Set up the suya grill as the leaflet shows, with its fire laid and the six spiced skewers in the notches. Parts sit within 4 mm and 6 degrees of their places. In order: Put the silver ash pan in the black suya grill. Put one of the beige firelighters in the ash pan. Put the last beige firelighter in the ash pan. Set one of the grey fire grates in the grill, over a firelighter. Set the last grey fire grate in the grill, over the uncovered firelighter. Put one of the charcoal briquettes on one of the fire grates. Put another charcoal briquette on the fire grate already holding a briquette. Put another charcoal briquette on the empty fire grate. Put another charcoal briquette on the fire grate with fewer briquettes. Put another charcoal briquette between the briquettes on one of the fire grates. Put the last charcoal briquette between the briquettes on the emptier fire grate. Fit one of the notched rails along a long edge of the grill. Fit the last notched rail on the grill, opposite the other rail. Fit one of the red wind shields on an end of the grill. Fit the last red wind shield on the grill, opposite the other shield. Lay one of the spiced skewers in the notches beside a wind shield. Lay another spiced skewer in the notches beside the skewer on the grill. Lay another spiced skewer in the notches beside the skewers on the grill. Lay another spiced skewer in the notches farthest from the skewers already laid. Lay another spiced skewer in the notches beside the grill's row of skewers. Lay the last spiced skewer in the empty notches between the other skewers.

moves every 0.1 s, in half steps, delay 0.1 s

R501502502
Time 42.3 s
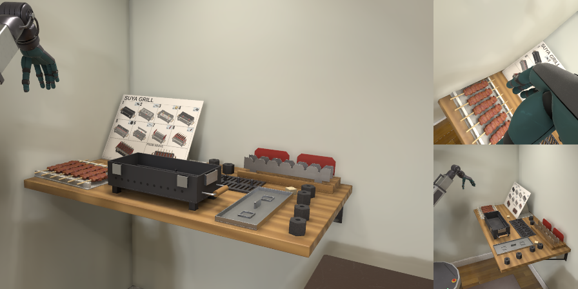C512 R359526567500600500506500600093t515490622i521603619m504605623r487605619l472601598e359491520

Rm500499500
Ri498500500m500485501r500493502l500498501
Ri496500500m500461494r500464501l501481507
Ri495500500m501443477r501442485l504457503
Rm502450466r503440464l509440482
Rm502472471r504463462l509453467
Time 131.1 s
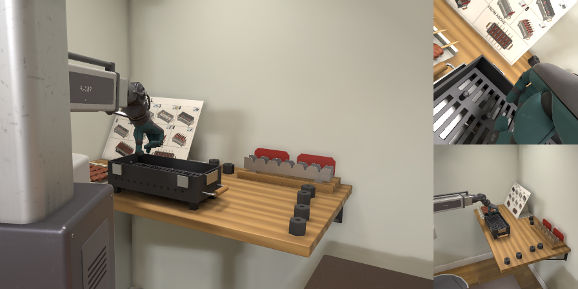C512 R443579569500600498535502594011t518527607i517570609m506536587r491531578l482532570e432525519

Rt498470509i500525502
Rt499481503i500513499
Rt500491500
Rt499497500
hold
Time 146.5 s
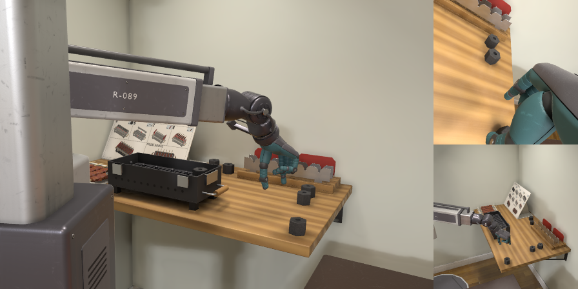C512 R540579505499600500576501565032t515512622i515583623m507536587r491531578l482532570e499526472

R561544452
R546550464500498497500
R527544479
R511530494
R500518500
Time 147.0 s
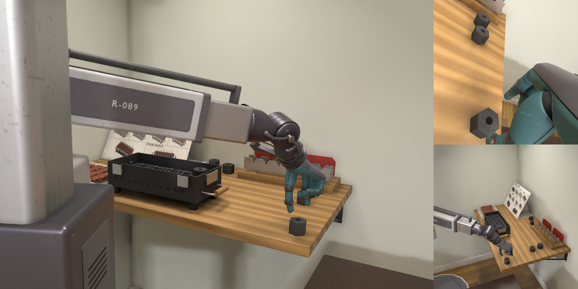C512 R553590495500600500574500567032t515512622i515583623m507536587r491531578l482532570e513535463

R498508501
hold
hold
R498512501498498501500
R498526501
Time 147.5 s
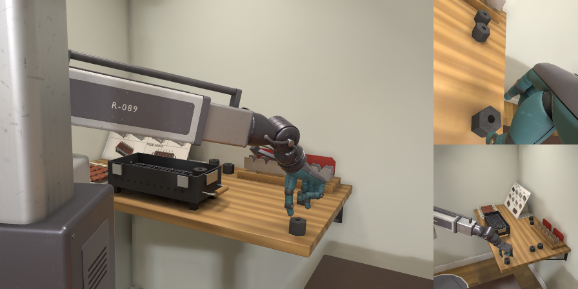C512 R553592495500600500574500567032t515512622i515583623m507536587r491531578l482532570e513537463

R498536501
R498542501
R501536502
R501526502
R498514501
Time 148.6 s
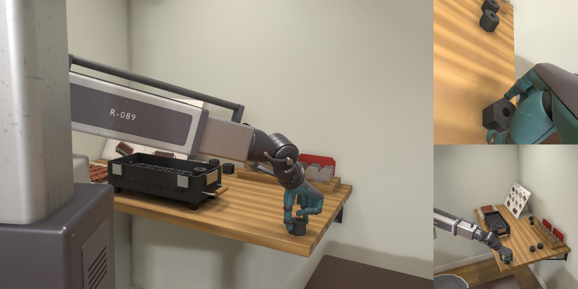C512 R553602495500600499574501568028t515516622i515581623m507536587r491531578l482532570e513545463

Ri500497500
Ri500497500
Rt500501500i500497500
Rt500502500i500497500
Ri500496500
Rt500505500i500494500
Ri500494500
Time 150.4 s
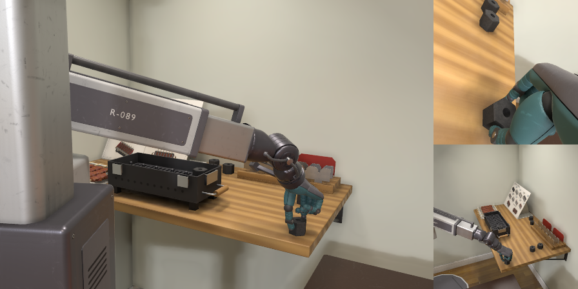C512 R553602495500600499574501568015t515521622i515571623m507533578r492529570l484530561e513545463

R500484500m500499496r500499496
R497468502
R491452507m500500497r500500497l500501499
R478438517
R461428528500502500500
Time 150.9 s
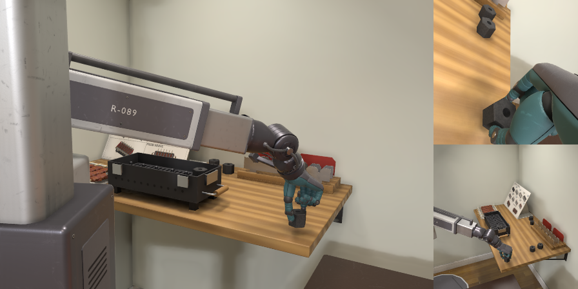C512 R552595495500600499574501568015t515521622i515571623m507531573r492528566l483530558e512539463

R444432542500504500500m500501498r500501498
R431446551501504502500
R425458556501504502500
R420468557500506500500
R417476560500506500500
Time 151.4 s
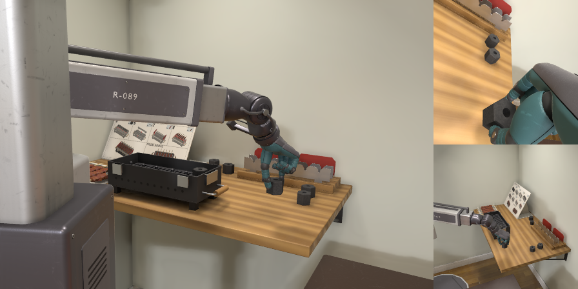C512 R536578507500600500576501565015t515521622i515571623m507532570r492529565l483531557e497525472

R416482561500504500500
R417486562501504502500
R415486564501504502500
R417484562501504502500
R414484562501504502500
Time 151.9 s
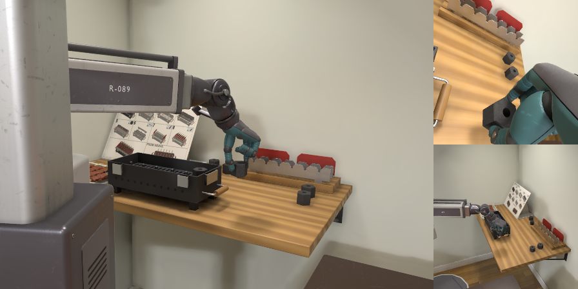C512 R513572523500600500579500561015t515521622i515571623m507533570r492529565l483531557e477520485

R414486562500504500500
R416486561500504500500
R417488562501504502500
R417490562501504502500
R417494560501504502500
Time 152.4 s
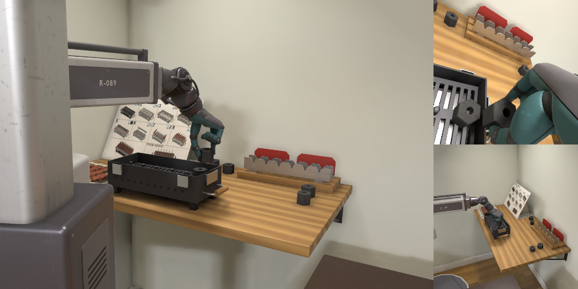C512 R490567540501600500582499557015t515521622i515571623m507533570r492529565l483531557e457516499

R416502561501504502500
R422514559498504501500
R436530548
R456538532501500502500
R480536516
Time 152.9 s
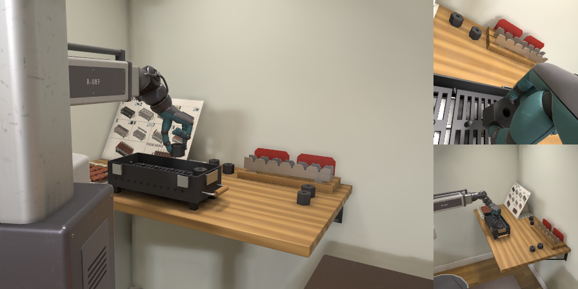C512 R468569556501600499584500554015t515521622i515571623m507533570r492529565l483531557e440518514

R494526505
R500512500
hold
hold
R504512502498502504500
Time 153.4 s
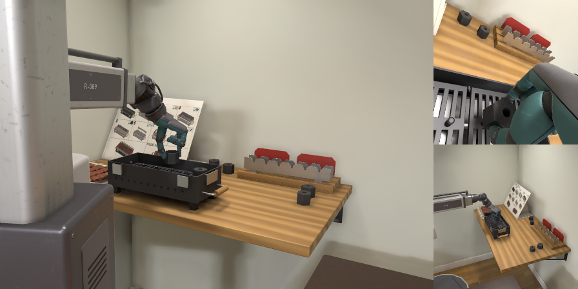C512 R465574558500600500584500554015t515521622i515571623m507533570r492529565l483531557e438522515

R506522501496504508500
R504528499
R503532500
R501530502
R500524500
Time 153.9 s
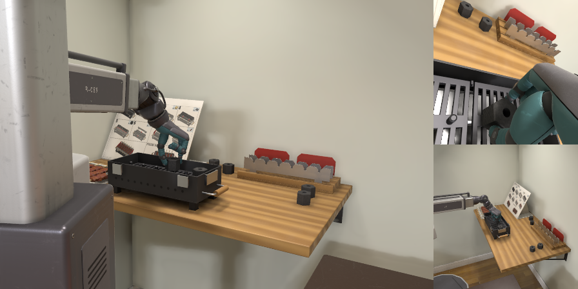C512 R466580558496600499585504553015t515521622i515571623m507533570r492529565l483531557e440526517

R500520500
R498516501
R498510501
hold
hold
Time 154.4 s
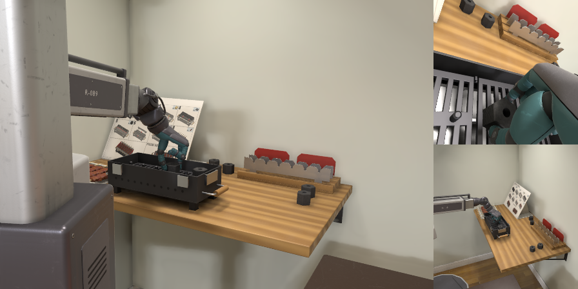C512 R466584558497600499585504553015t515521622i515571623m507533570r492529565l483531557e440529517

Rt500513497i502487498
Rt500505499i501496499
Rt500499500i500501500r500500501
Rr500500501
Rr500500499
Rt500499500i500501500r500500499
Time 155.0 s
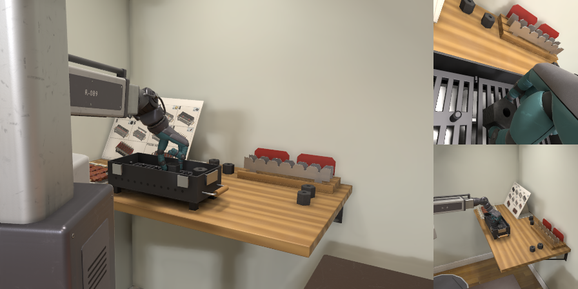C512 R466584558497600499585504553018t514520622i515573623m507533570r492529565l483531557e440529517

Rt500497500i500502500
Rt501493500i500507500m500500504r500500503l500500502
Rt501495500i500507500m500501507r499501507l500499506
Rt500498500m499502512r499501505l500501508
Rm499502511l500501505
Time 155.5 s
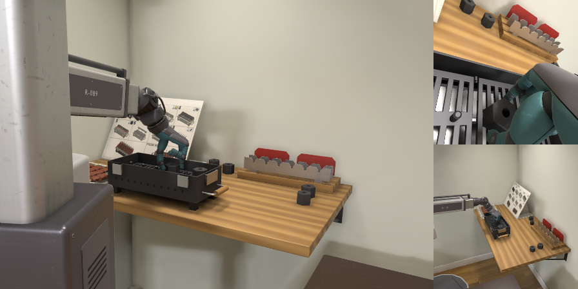C512 R466584558497600499585504553026t515514622i515579623m507533573r492529568l483530560e440529517

Rm500503508r500501503l500501503
Rm500501503r500501503l500501502
Rm500501503r500501503l500501502
Rm500501502r499501503l500501502
R501500502l500501502
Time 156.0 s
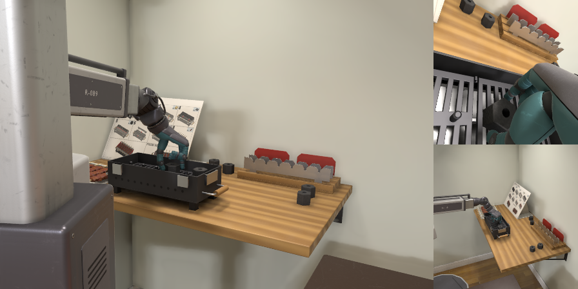C512 R466584558497600499585504553029t515514622i515581623m506535586r492531575l482532566e440529517

R501490502r500500503l500500505
R503476500t500498500i500502500l500500504
R509456498r500500501
R522446498
R550452499500498500500
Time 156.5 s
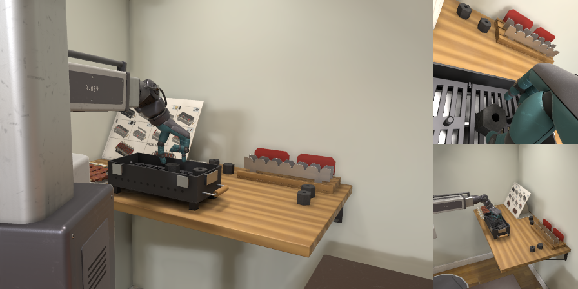C512 R468576558497600499585504553031t515513622i515583623m507536586r491531579l482532570e441524517

R579470497500496500500
R598490495499494498500
R603502496500494497500
R605512494502494499500
R605518494502494499500
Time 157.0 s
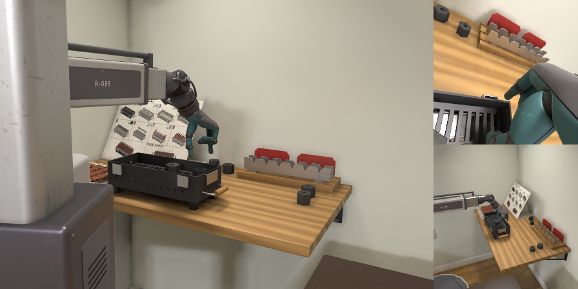C512 R491571556497600499582503557032t515512622i515583623m507536586r491531579l482532570e459518516

R605522494500494497500
R605522494500492497500
R605522494500492497500
R605524494500494497500
R603524496500494497500
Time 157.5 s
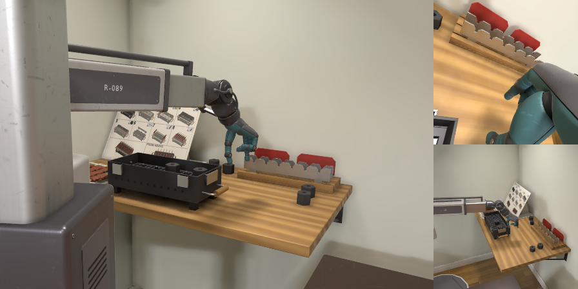C512 R520576555498600498578503562032t515512622i515583623m507536586r491531579l482532570e484523515

R602522494503494498500
R603522493503494498500
R605524494500494497500
R603526496500494497500
R600526495500494497500
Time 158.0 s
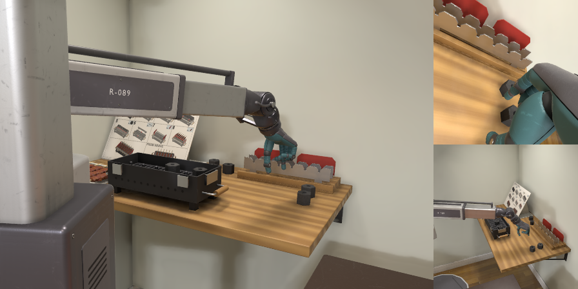C512 R549582553499600499574501567032t515512622i515583623m507536586r491531579l482532570e511528514

R590530495
R578536495502498499500
R549536497
R522530498
R504516502
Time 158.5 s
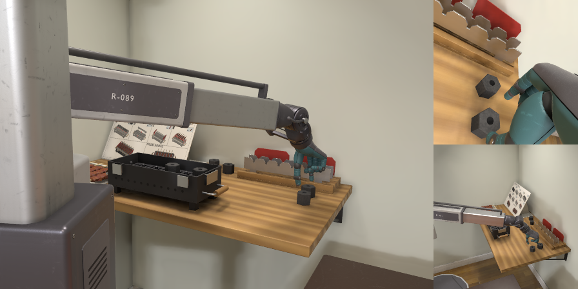C512 R568590552499600500572501569032t515512622i515583623m507536586r491531579l482532570e532536514

hold
hold
hold
hold
R499514498
R496526498
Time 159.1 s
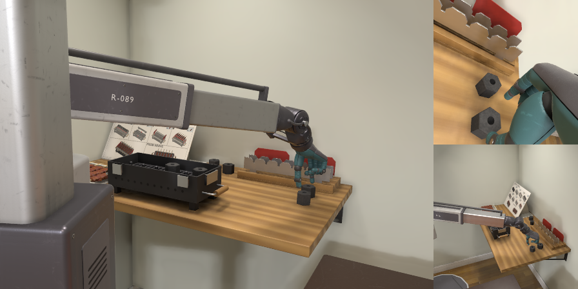C512 R569592552500600500572500569032t515512622i515583623m507536586r491531579l482532570e533537514

R496538498499498498500
R497544500
R500536500502500499500
R500526500
R500514500500500500500
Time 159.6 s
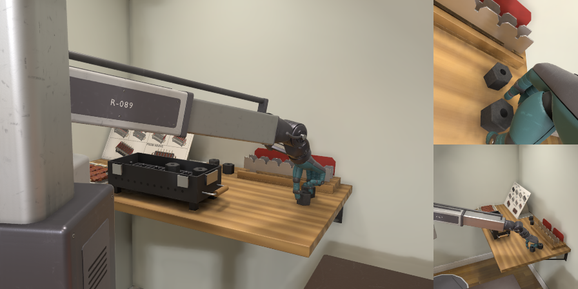C512 R568601551500600500572499570032t515512622i515583623m507536586r491531579l482532570e532545513

hold
Rt500503500i500499500
Rt500506500i500496500
Ri500496500
Rt500503500i499496500
Ri499496500
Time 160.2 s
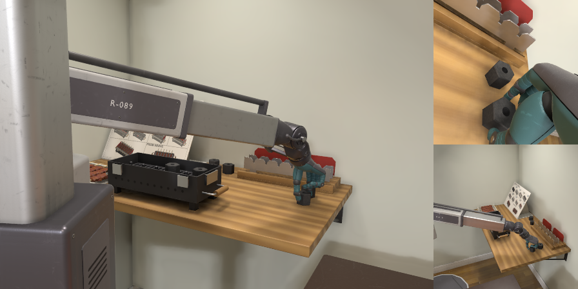C512 R568602551500600500572500570025t515518622i515579623m507536586r491531579l482532570e532547513

Ri500496500
Rt500501500
Rt500502500i500495500
Rt500504500i500494500
Rt500505500i500493500
Rt500503499
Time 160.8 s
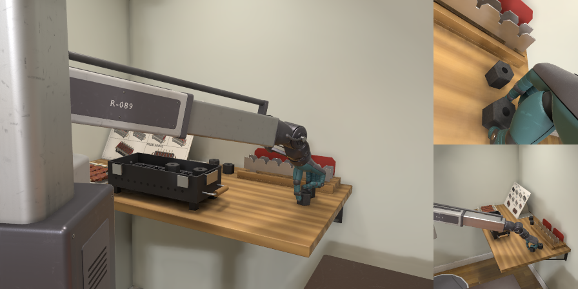C512 R568602551500600500572500570020t515519622i515572623m507536586r491531579l482532570e532547513

Rt501508498i501490499m500499498r500499497l501500499
Rt501515496i502485498m500498496r500499496l501499496
Rt501518495i502484497m500498496r500499496l502499496
Rt502518495m500498496r500499496l502499496
Rt502517496m500498496r500499496l502500496
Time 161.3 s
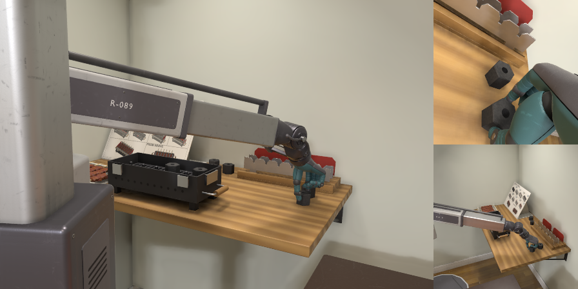C512 R568602551500600500572500570017t515520622i515569623m507534583r491530575l483531566e532547513

Rm500499496r500499496l501499496
Rm500499496r500499496l501499496
Rt501516496m500499496r500499496l500500497
Rm500499496r500499496l500500498
R498492501m500499496r500499496l500500498
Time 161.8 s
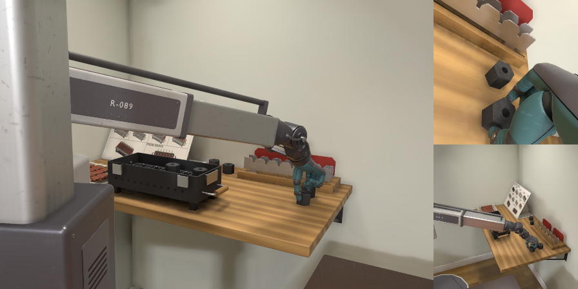C512 R568602551500600500572500570016t515520622i515569623m507533577r492529570l484530560e532547513

R498478501m500499496r500500496l500501498
R493460501
R484444502m500500497r500500496l500501499
R464434506500502500500
R445430507500504500500
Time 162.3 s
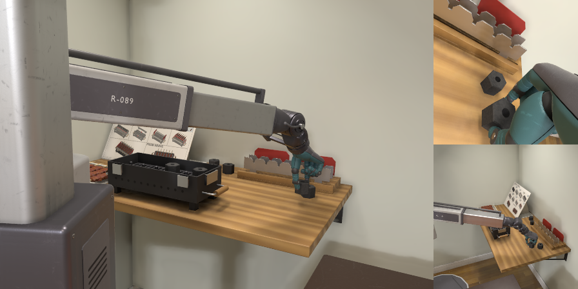C512 R565591551501600500572500570016t515520622i515569623m507532572r492528566l483531557e530539513

R425438508500504500500
R412452511500504500500
R405464511498506501500
R402474511498506501500
R400480512
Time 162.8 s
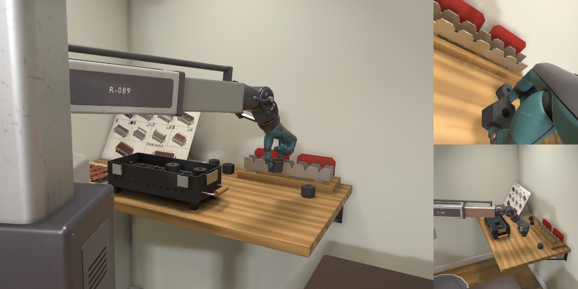C512 R543577554501600500575499566016t515520622i515569623m507532571r492528565l483531556e510525515

R399484513500504503500
R399486513500506503500
R397488512500506500500
R397488512500504500500
R397488512498504501500
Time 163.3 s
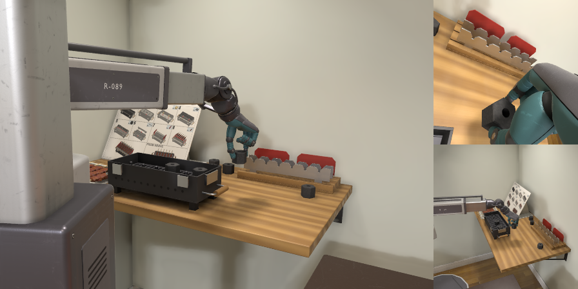C512 R515572557501600500578499562016t515520622i515569623m507532571r492528565l483531556e484521516

R400488512498504501500
R399486513500504503500
R399486513500504503500
R399488513500506500500
R399492513500506500500
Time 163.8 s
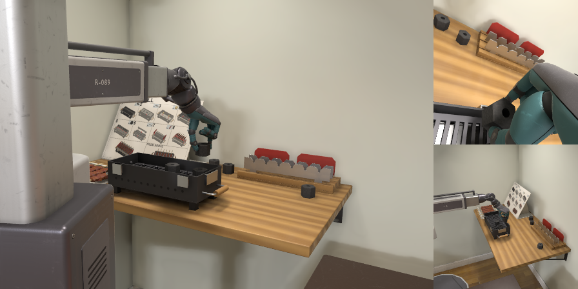C512 R487567560501600500581499559016t515520622i515569623m507532571r492528565l483531556e459517518

R397494512498504501500
R400500512498504501500
R400508512500504503500
R415524511
R433538509
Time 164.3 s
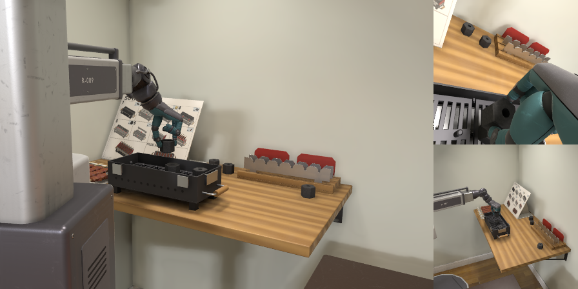C512 R459567563501600500584499555016t515520622i515569623m507532571r492528565l483531556e435516520

R461540505
R487532503
R498520501
hold
hold
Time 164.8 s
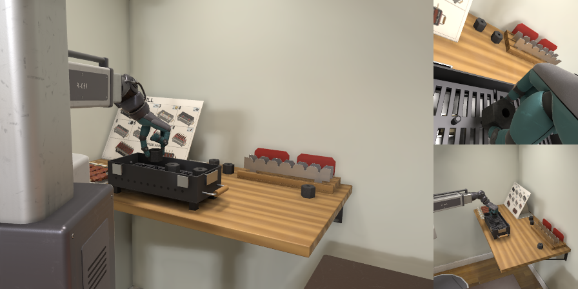C512 R452574564500600500584500555016t515520622i515569623m507532571r492528565l483531556e427522522

R504510502500500503500
R505520503499500506500
R504528502
R501532502500500503500
R501528502
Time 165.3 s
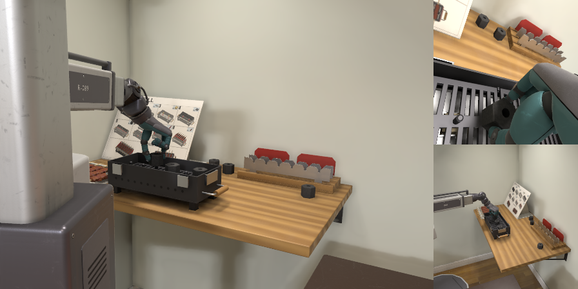C512 R453579565497600500584502555016t515520622i515569623m507532571r492528565l483531556e429525522

R501522502
R500518500
R500516500
R500510500
hold
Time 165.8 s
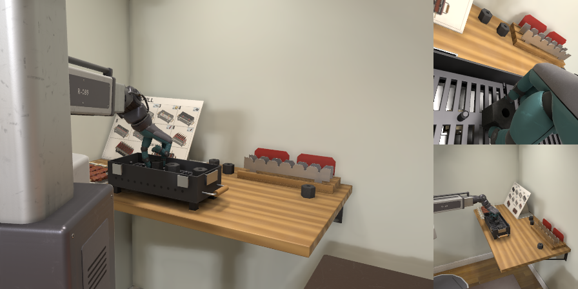C512 R453584565497600500584503555016t515520622i515569623m507532571r492528565l483531556e429529522

hold
Rt500508498i501492499
Rt500499500i500499500r500500501
Ri500501500r500500501
Rr500500499
Rt500499500i500501500r500500499
Ri500501500
Rt500495500i500505500m500500501r500500501
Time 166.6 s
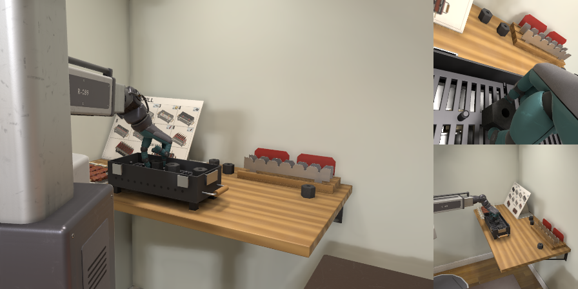C512 R453584565497600500584503555019t515518622i515571623m507532571r492528565l483531557e429529522

Rt500494500i500509500m500500506r500500503l500500502
Rt500496500m500502510r499502506l500500505
Rt501500500m500502508r500502507l499500507
Rt500502500r500502507l500500508
Rt500502500m500501503r500501506l499501507
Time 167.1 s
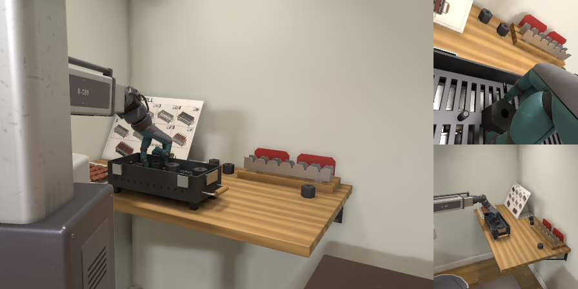C512 R453584565497600500584503555029t515513622i515580623m507533579r491530571l483531561e429529522

Rm499501503l500501506
Rm499501503r500501502l500501504
Rm500501503
Rm500501503
Rm500501503
R501496502m500501502l500500501
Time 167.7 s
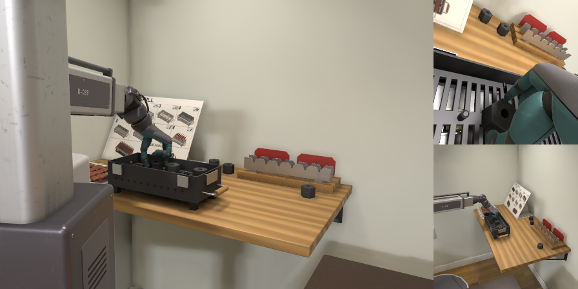C512 R453584565497600500584503555028t515514622i515581623m506535585r492531578l482532570e429529522

R501484502m500501501
R504468499t500498500i500502500
R512450499
R534446501500502500500t500498500
R564458504503506500500
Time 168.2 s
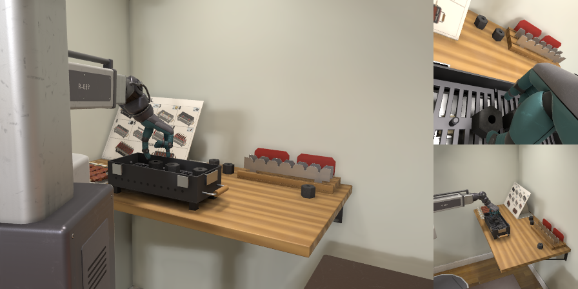C512 R455575564497600500584503555031t515513622i515583623m506536586r492532578l482532570e430523522

R586476503504508502500
R599492504504510502500
R605504504507512502500
R602512504508512501500
R604516503508512501500
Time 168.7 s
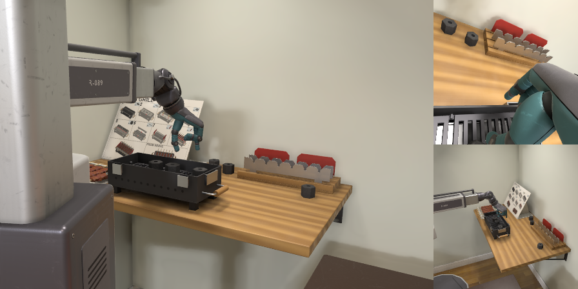C512 R480570565494600504588503547032t515512622i515583623m506536587r492532578l482532570e449518524

R604518503506512501500
R604520503506512501500
R604520503508514501500
R601520502507514499500
R604520503507514499500
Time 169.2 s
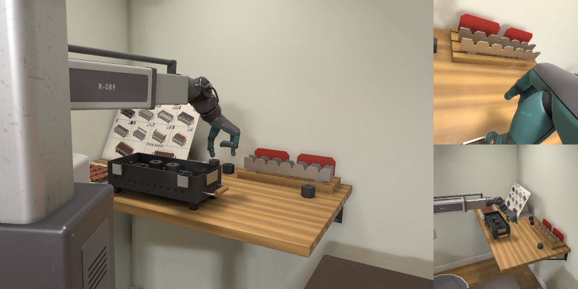C512 R508574566493599512593502536032t515512622i515583623m506536587r492532578l482532570e472522525

R602520504507512499500
R601520502507512499500
R604520503507514499500
R602520504507514499500
R599520504507512499500
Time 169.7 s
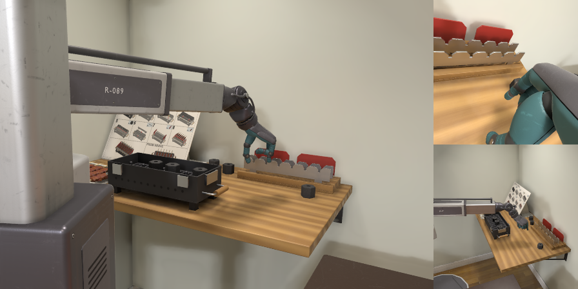C512 R536579567494598519597501525032t515512622i515583623m506536587r492532578l482532570e496527527

R601520502507512499500
R604522503507512499500
R602524504507512499500
R595528505507510499500
R582534504504508499500
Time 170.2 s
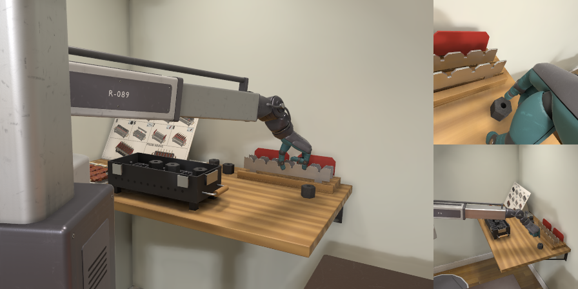C512 R564584568495597526599501515032t515512622i515583623m506536587r492532578l482532570e521533529

R562536502
R532532503
R511522501
R503512500
hold
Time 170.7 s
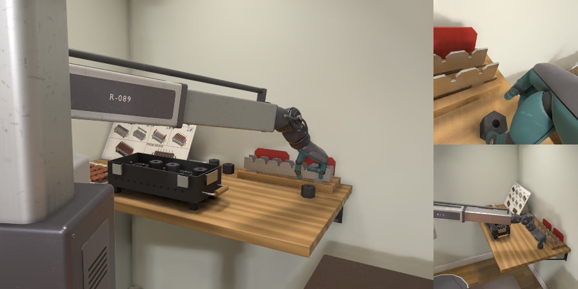C512 R576591568496596527599500512032t515512622i515583623m506536587r492532578l482532570e533540531

hold
hold
R496514498502502499500
R493526498
R494536499
R497542500
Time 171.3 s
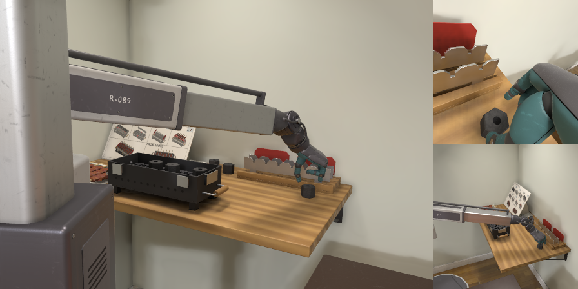C512 R575594568497596528599500511032t515512622i515583623m506536587r492532578l482532570e532543530

R500538500
R500526500
R500514500
hold
hold
